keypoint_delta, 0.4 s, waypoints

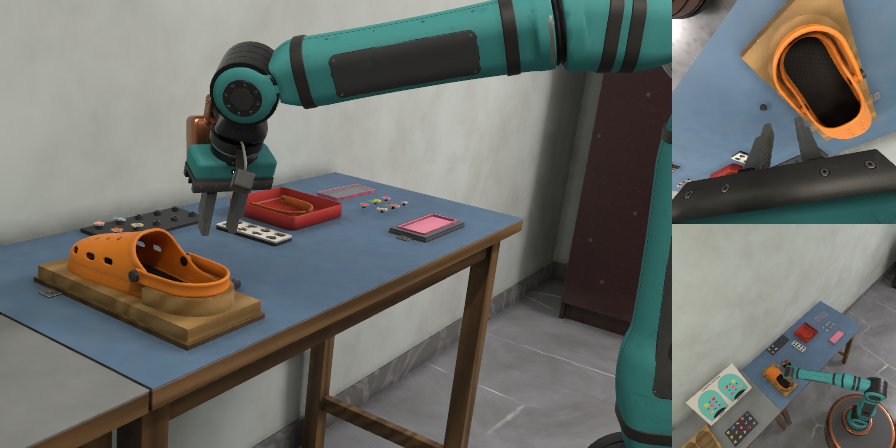R -135 324 1049, -17 93 32, -88 1 -48, 30. Base. Camera 442, 3 28 96, 100 -9 0

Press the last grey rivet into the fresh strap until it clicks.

R544544563478506483498505457 B500500500
